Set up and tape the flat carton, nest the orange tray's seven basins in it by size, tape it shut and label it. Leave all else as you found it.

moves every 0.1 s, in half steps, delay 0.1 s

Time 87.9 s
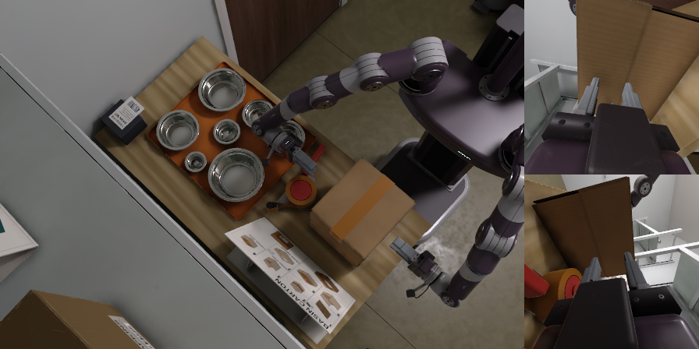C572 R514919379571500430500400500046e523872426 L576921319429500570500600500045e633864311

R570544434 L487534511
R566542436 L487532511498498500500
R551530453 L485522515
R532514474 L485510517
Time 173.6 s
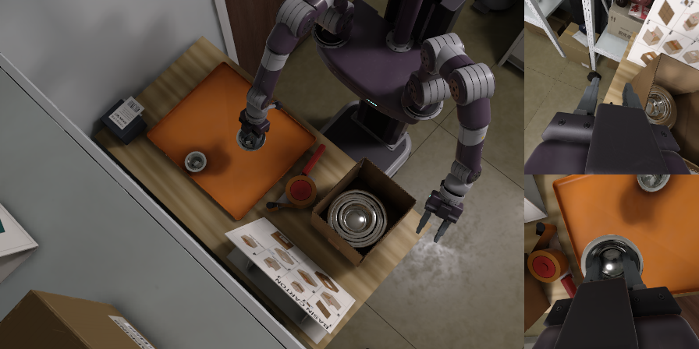C572 R466916404481595476427502568039e507809454 L595894318462564433413500549045e608799393

R588460435498474498540
R588458433498472498540
R588458433498474498540
R588460435500474498540
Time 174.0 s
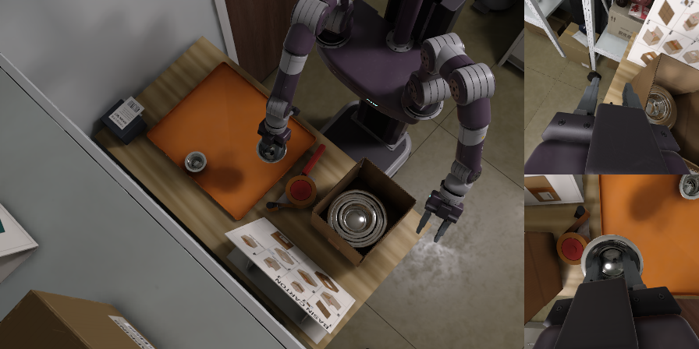C572 R484908390486595473415503553039e515806451 L596894318462564433413500549045e608799393

R588462437500476498540
R586460435498476498540
R588462435498476498540
R588464435498478496540
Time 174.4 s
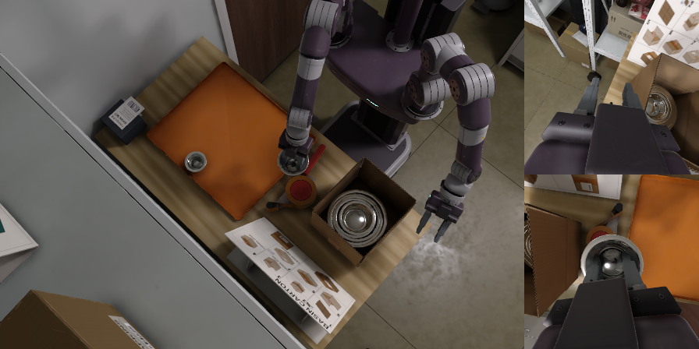C572 R502901377491595471408503538039e522805446 L596894317462564433413500549045e608799393

R590470435498478496540
R590478433498480498540
R590486433498480498540
R590490433498480498540
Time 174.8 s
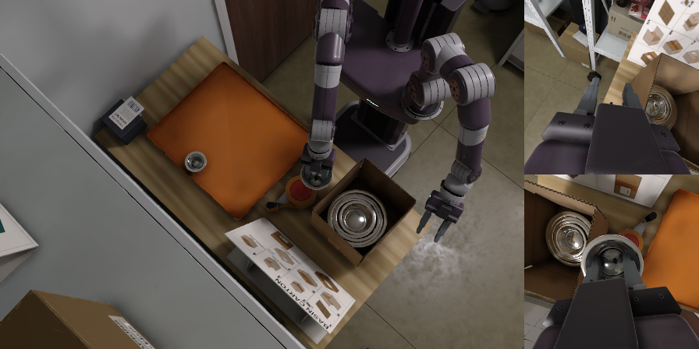C572 R520896363496595470403504525039e529808439 L596894317462564433413500549045e608799393

R592492433498482498540
R592494433498484498540
R590506435498484498540
R582528441498486498540
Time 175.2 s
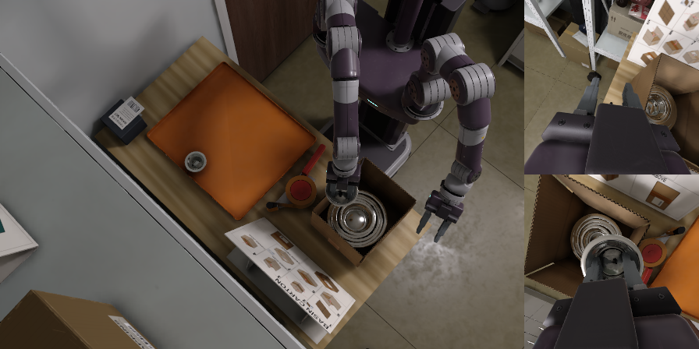C572 R539895348501595470401505512039e537816429 L596894317462564433413500549045e608799393

R563556455498490498540
R535584476496494498540
R514604493496496500540
R504608502498498500540
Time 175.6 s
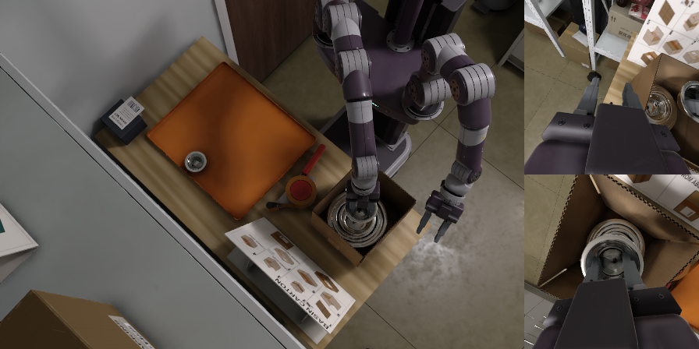C572 R550908340503595470400505506039e541830421 L596894317462564433413500549045e608799394

R502608504498500500540
R500604504498500500540
R500592504498500500540
R500570504498500500540
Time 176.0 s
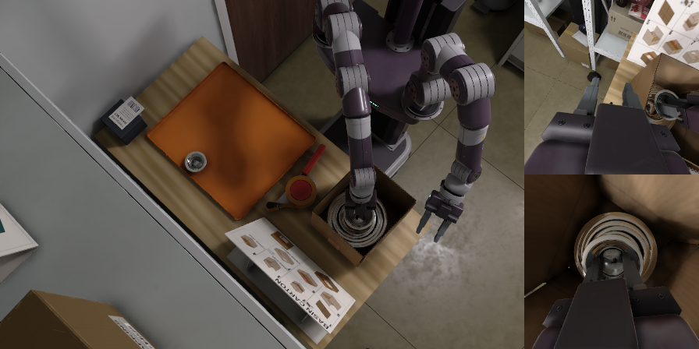C572 R550931340503595470400505505039e541843417 L596894317462564433413500549045e608799394

R500552502498500498540
R500538502498500498540
R500524502498500500540
R500510504498500500540
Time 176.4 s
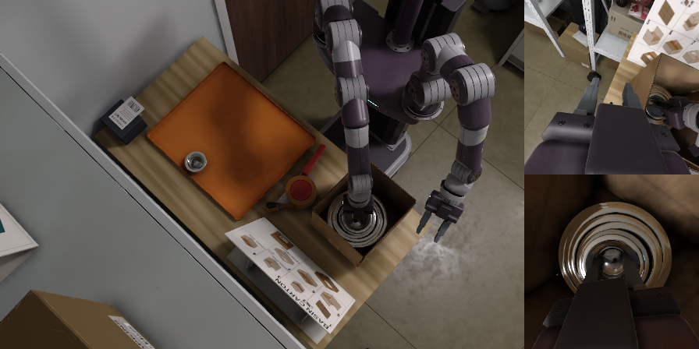C572 R550941340504595470400506505039e541849416 L596894318462564433413500549045e608799394

R500506506500500500540
R500506506502500500540
R500506506500500500540
R500506506500500498540
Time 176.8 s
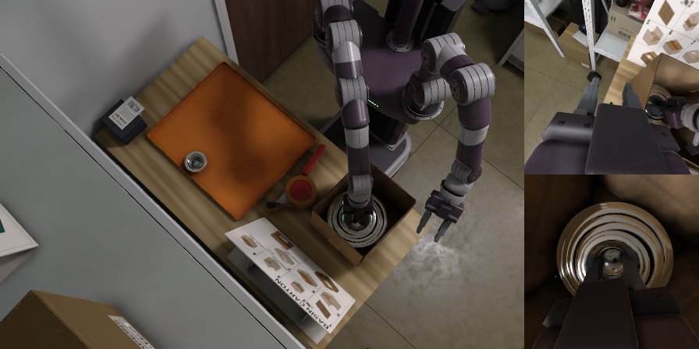C572 R550941340503595469400505505039e542849416 L596894318462564433413500549045e608799393

R500506506500500498540
R500506506502500498540
R500506506502500500540
R500506506500500500540
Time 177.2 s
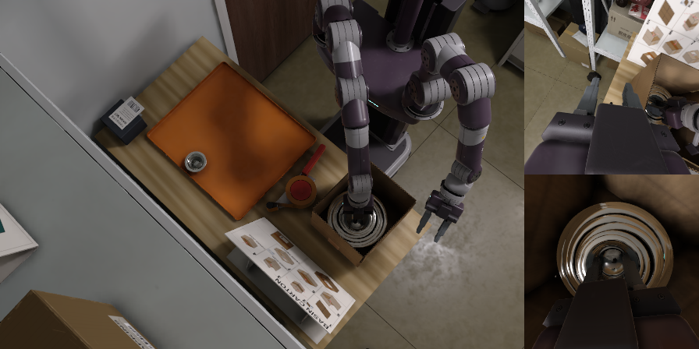C572 R550941340503595469400505505039e542849416 L596894318462564433413500549045e608799393

R500506504500502498540
R500506504500500498540
R500506506500500498540
R500506506500500500540
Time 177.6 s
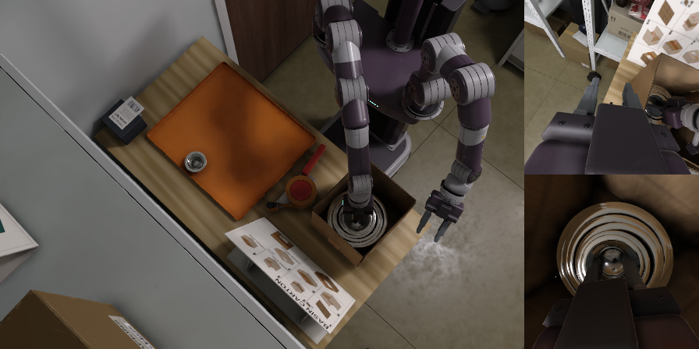C572 R550941340503595469400505505039e542849416 L596894318462564433413500549045e608799393

R500506506502500500540
R500506506502500498540
R500506506500500498540
R500506504500500498540
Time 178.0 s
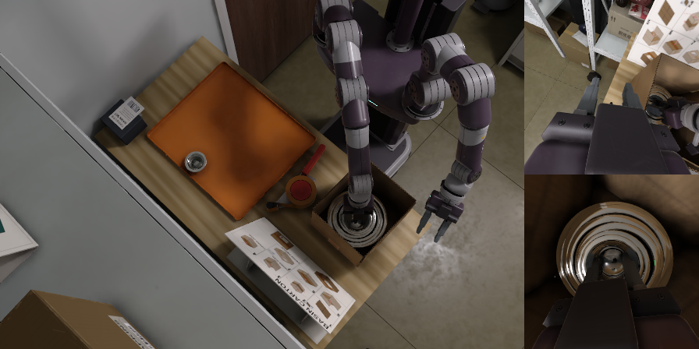C572 R550941340503595469400505505039e542849416 L596894318462564433413500549045e608799393

R500506504500500498540
R500506504500500498540
R500506504500502500540
R500506504502502500540
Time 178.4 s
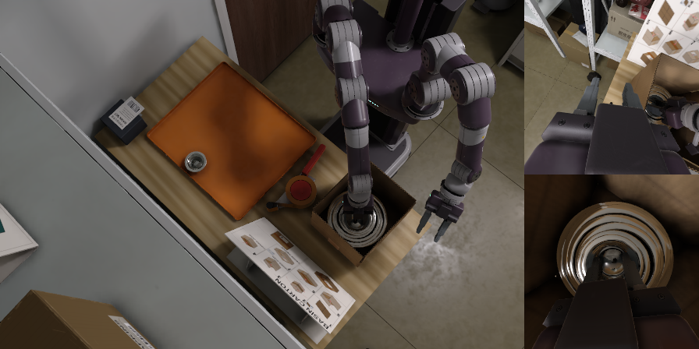C572 R550941340503595469400505505039e542849416 L596894318462564433413500549045e608799393

R500506506502500498540
R500506506500500498540
R500506506500500498540
R500506506500500500540
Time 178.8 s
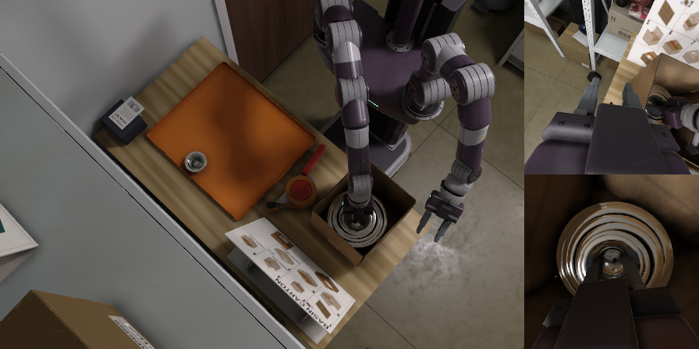C572 R550941340503595469400505506039e542849416 L596894318462564433413500549045e608799393

R500506506500500500540
R500506506500500498540
R500506506502500498540
R500506506502500498540
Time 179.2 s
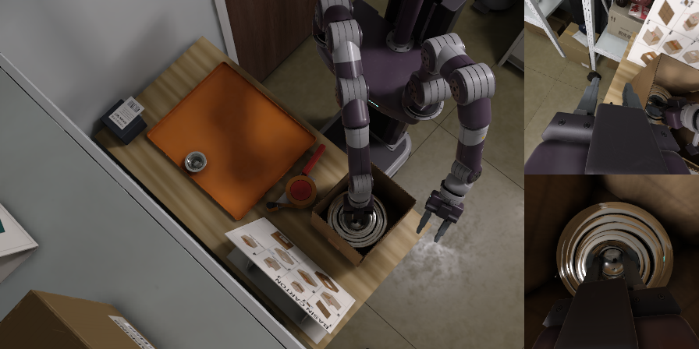C572 R550941340503595469400505505039e542849416 L596894318462564433413500549045e608799393

R500506504500500498540
R500506504500500500540
R500506504500500500540
R500506504500500498540
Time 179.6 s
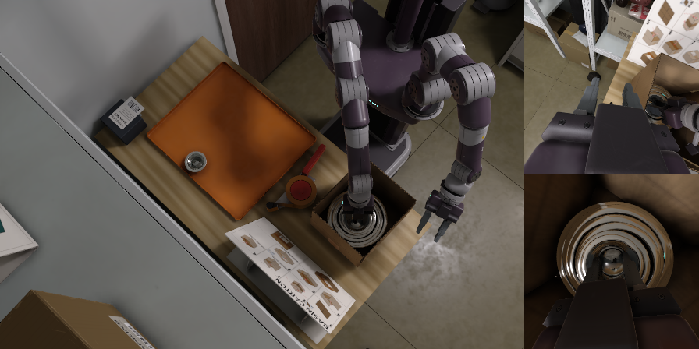C572 R550941340503595469400505505039e542849416 L596894318462564433413500549045e608799393

R500506504500500498540
R500506506500500498540
R500506506500500498540
R500506504502500500540
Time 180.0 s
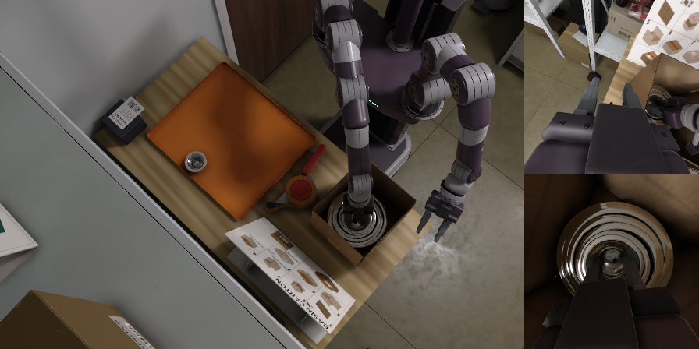C572 R550941340503595469400505505039e542849416 L596894318462564433413500549045e608799393

R500506504502500500540
R500506504500500498540
R500506504500500498540
R500506504500500498540
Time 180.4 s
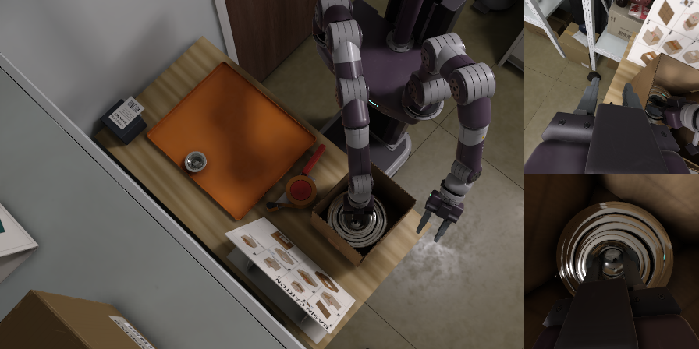C572 R550941340503595469400505505039e542849416 L596894318462564433413500549045e608799393

R500506504500500498540
R500506504500500500540
R500506506500500500540
R500506506500500498540
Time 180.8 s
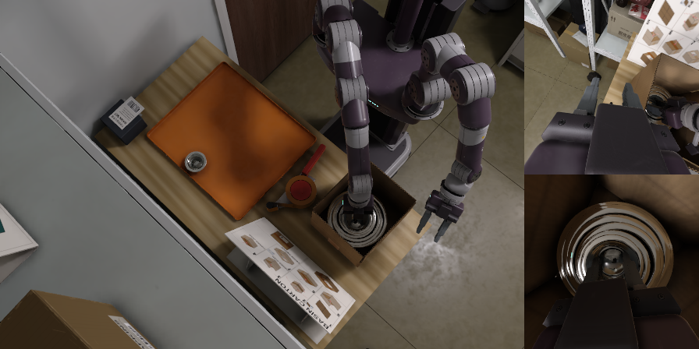C572 R550941340503595469400505505039e542849416 L596894318462564433413500549045e608799393

R500506506500500498540
R500506504502500498540
R500506504502500498540
R500506504500500500540
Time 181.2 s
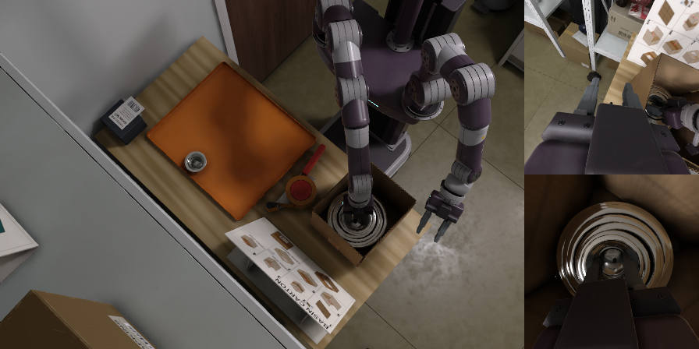C572 R550941340503595470400505505039e542849416 L596894318462564433413500549045e608799393

R500506504500500500540
R500506504500500498490
R500506504500500498490
R500506506500500498490
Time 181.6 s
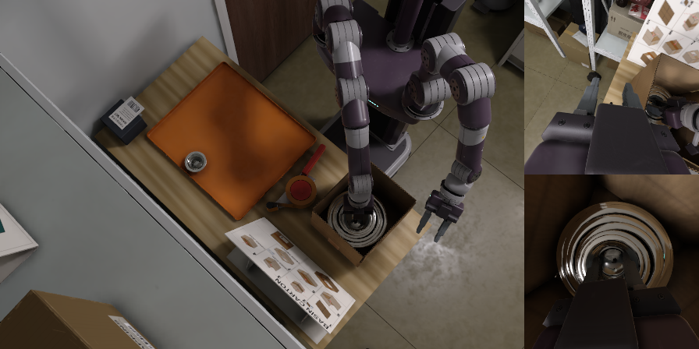C572 R550941340503595469400505505029e542849416 L596894318462564433413500549045e608799393

R500506504500500500493
hold
hold
hold
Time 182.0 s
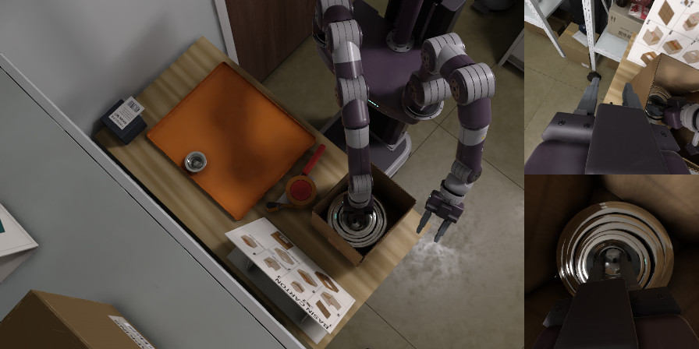C572 R550942340503595469400505505022e542849416 L596894318462564433413500549045e608799393

hold
R500500506
R500464504e497482510 Le500500496
R500418502
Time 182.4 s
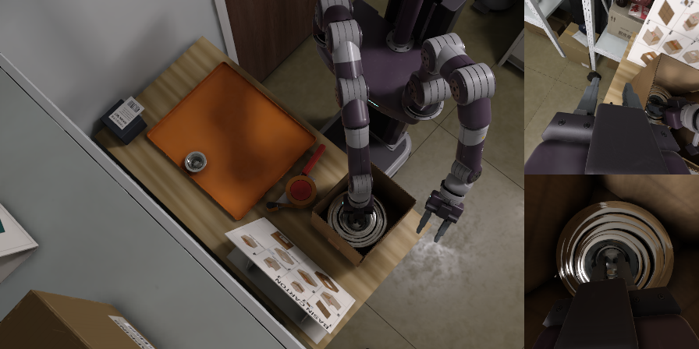C572 R550940340503595469400505505022e542848416 L596894317462564433413500549045e608799393

R500386500
R500384504
R500382504
R496382504
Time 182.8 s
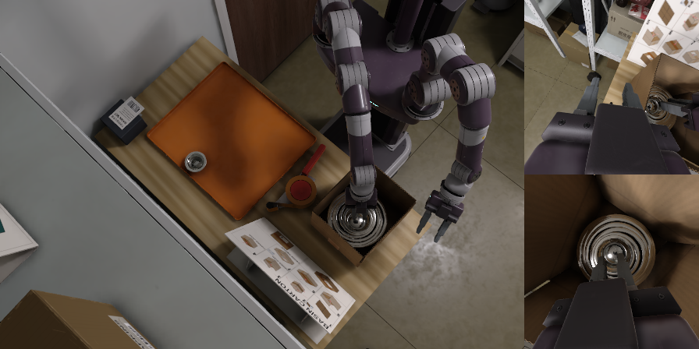C572 R550916340503595469400505505022e541833421 L596894318462564433413500549045e608799393

R481392509502502500500
R461402516502506500500
R432432530502510500500
R408462541502514500500
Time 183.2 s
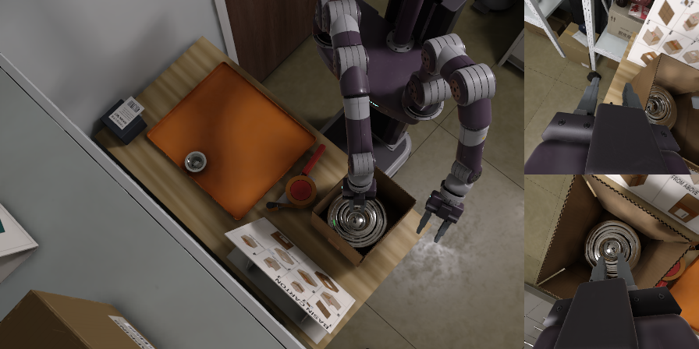C572 R542898343502595469401505509022e537820426 L596894317462564433413500549045e608799393

R395486546502518502500
R393496546502520502500
R391504546502520502500
R391508548502520502500
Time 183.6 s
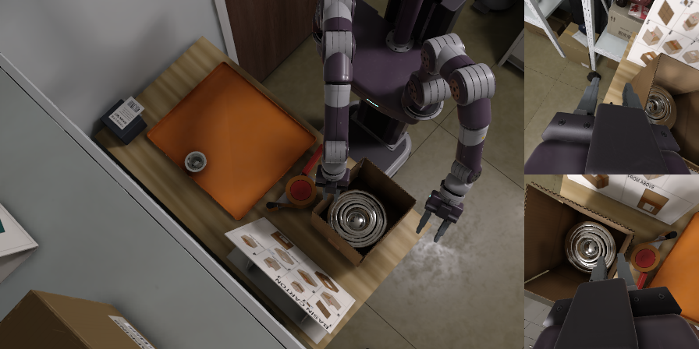C572 R521897352498595469403505522022e528814432 L596894318462564433413500549045e608799393

R395512548502520502500
R395516546502520502500
R393522546502522502500
R395526546502522502500
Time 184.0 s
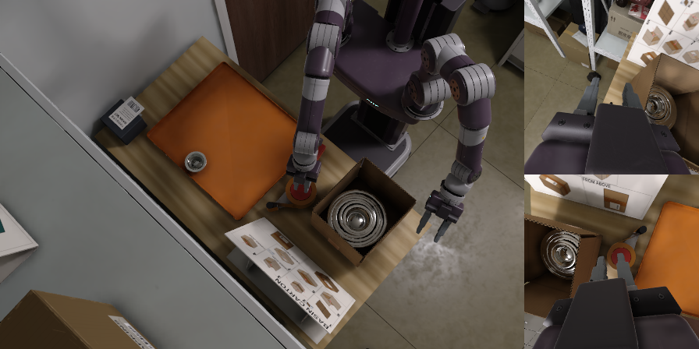C572 R499900361493595471407504536022e519813436 L596894318462564433413500549045e608799393

R397526546502522502500
R397526546502520502500
R397528546502520502500
R395528546502522502500
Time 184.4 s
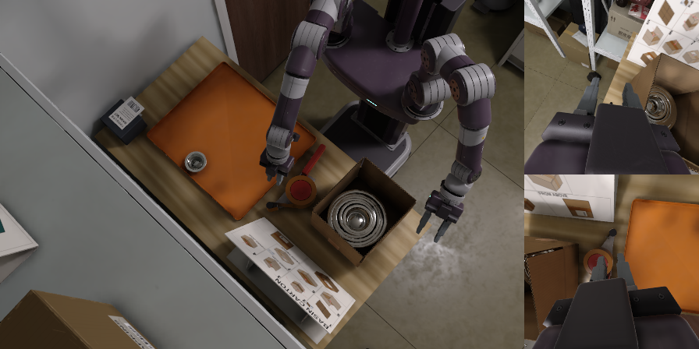C572 R477906369489596474413503549022e509815438 L596894317462564433413500549045e608799393

R397526546502522502500
R397526546500520502500
R395528546500520502500
R397528544502520502500
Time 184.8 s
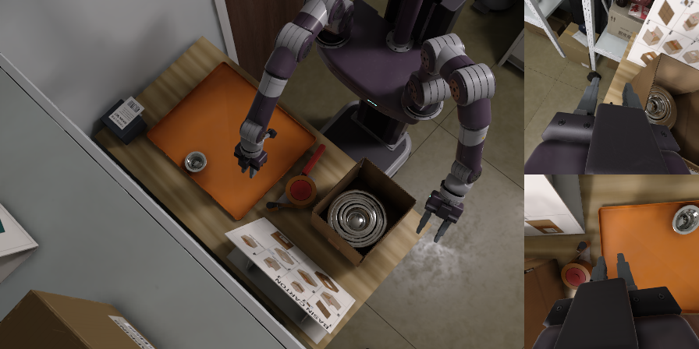C572 R456912378485596476421503561022e498820440 L596894318462564433413500549045e608799393

R397528546502520502500
R395526546502520502500
R397526544500518502500
R395528546500518502500
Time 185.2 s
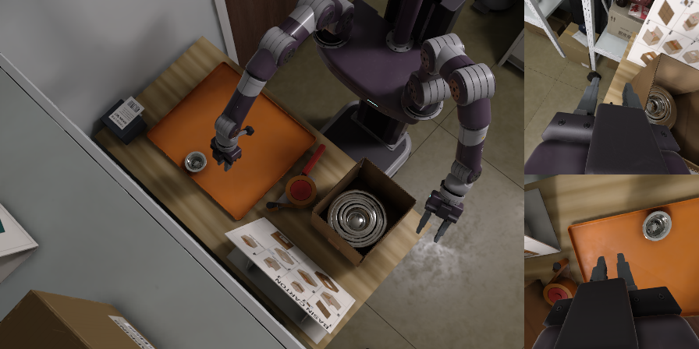C572 R435918387482596480430502571022e487828442 L596894318462564433413500549045e608799393

R397532544500518504500
R403538543502516504500
R410554539502514502500
R420564536502512502500
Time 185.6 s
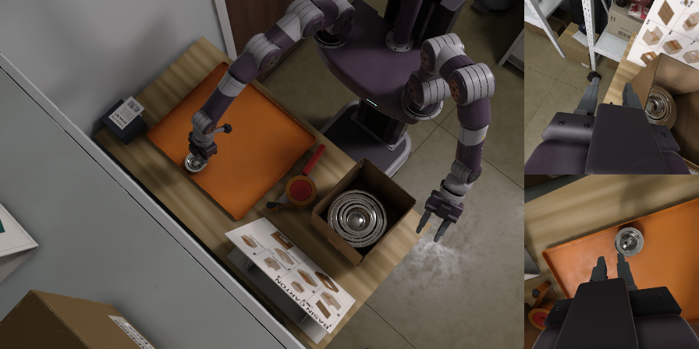C572 R414927396479596483439501579022e475842444 L595894318462564433413500549045e608799393

R451548523
R479518511
R498498502
hold
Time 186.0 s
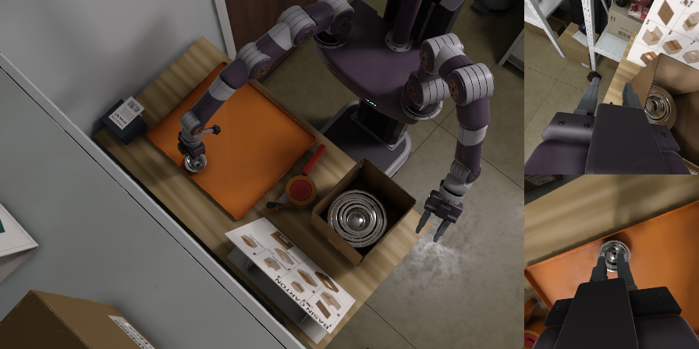C572 R408933399478596484441500581022e471850445 L595894318462564433413500549045e608799393

hold
hold
R500498500
hold
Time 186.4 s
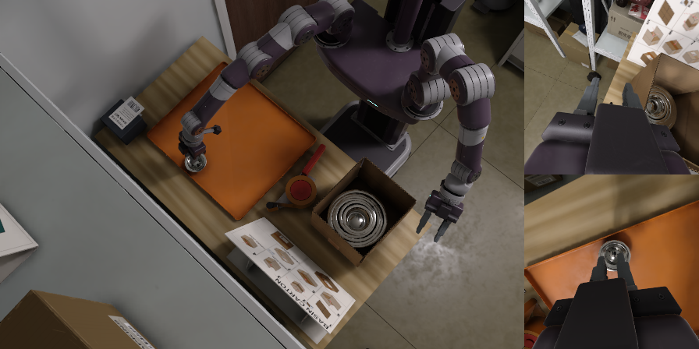C572 R408933398478596484441500581022e472850445 L595894318462564433413500549045e608799393

hold
R502496502
hold
hold
R502514502498500500540
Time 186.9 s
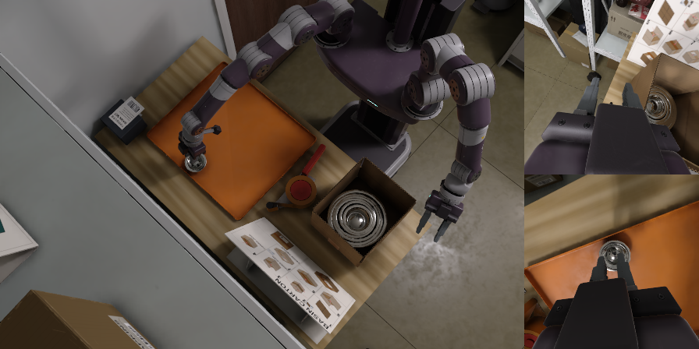C572 R408933398478596484441500581022e472849445 L595894318462564433413500549045e608799393

R502528502498500500540
R500534504500500500540
R500532504500500500532
R502532504
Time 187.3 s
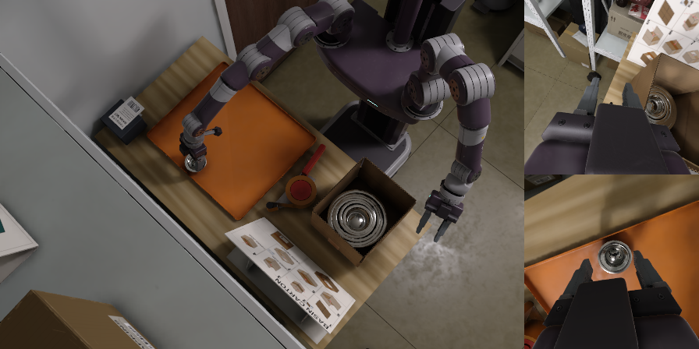C572 R408939398478596484441500581094e471854445 L595894318462564433413500549045e608799393

R500530502
R500528502
R502528502
R502526502
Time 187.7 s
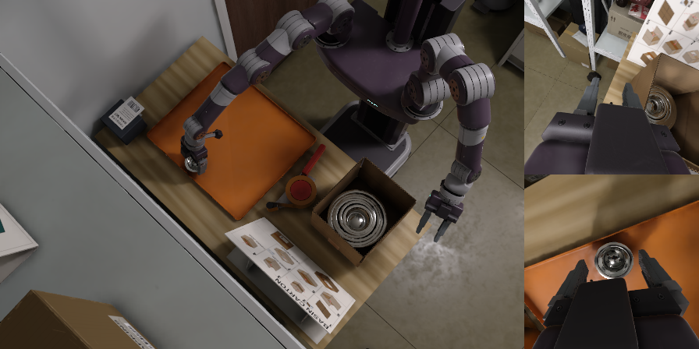C572 R408945399478596484441500581094e470860444 L595894318462564433413500549045e608799393

R500522502e502532502 Le500500498
R502514502
R502504502
hold
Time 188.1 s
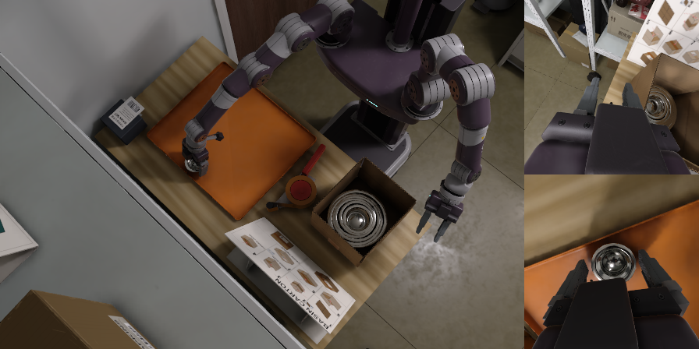C572 R408950399478596484441500581094e471864445 L595894318462564433413500549045e608799393

hold
hold
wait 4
R502496502498500500460
R502496502498500500460
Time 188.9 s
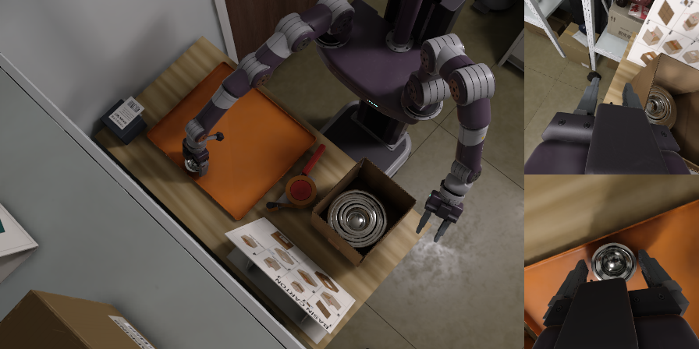C572 R408950399478596483441501581079e471864445 L595894318462564433413500549045e608799393

R500498502500502500460
R500498502500500500490
R502484502500500500490
R502458502500500500490
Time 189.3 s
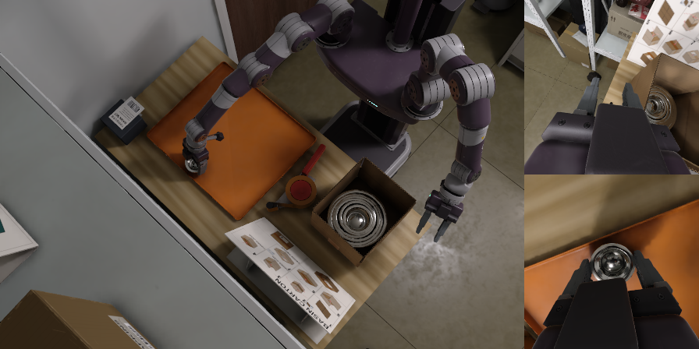C572 R408949399478596483441501581079e471863445 L595894318462564433413500549045e608799393

R502432502
R504416500
R518412495500496500500
R543414486500492500500
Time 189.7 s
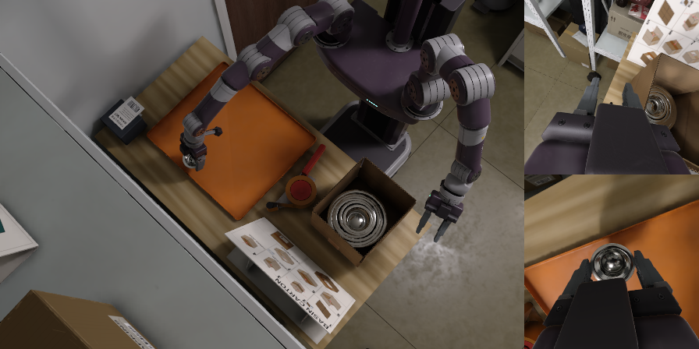C572 R409934398478596483441501580079e473849445 L595894318462564433413500549045e608799393

R567424476502488498500
R588442465502484498500
R598460460500482498500
R600466460500480498500
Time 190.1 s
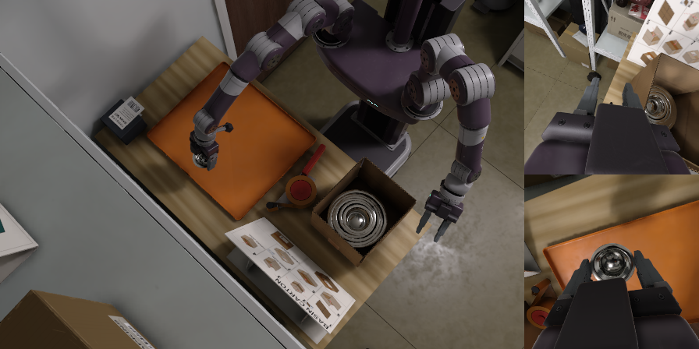C572 R425921391479596481433500574079e482833443 L596894318462564433413500549045e608799393

R600466462500480498500
R602466460500480498500
R602466460500478498500
R602466460500476498500
